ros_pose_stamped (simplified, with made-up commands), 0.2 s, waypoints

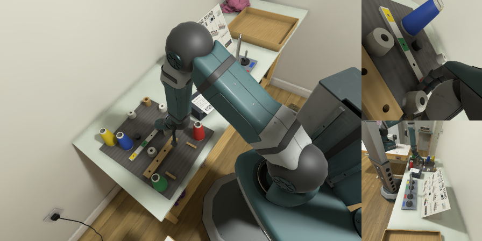R 279 -433 832, -18 -17 -97, 70 -71 -1, 51, tips 15 14 124, 21 80 125, 4 80 125. Base. Camera 305 61 1636, -11 -54 -83, -92 37 -11
pose: {position: {x: 0.2789, y: -0.4332, z: 0.8325}, orientation: {x: 0.918, y: 0.378, z: -0.115, w: 0.044}}
gripper: {position: 0.0511}
thumb: {thumb_x: 0.0150, thumb_y: 0.0137, thumb_z: 0.1243}
index: {index_x: 0.0211, index_y: 0.0796, index_z: 0.1254}
middle: {middle_x: 0.0044, middle_y: 0.0799, middle_z: 0.1251}
base: {forward: 0.0000, left: 0.0000, turn_left: 0.000}

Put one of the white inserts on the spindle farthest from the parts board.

pose: {position: {x: 0.2788, y: -0.4332, z: 0.8321}, orientation: {x: 0.918, y: 0.378, z: -0.115, w: 0.044}}
gripper: {position: 0.0421}
thumb: {thumb_x: 0.0150, thumb_y: 0.0187, thumb_z: 0.1243}
index: {index_x: 0.0211, index_y: 0.0746, index_z: 0.1254}
middle: {middle_x: 0.0044, middle_y: 0.0749, middle_z: 0.1251}
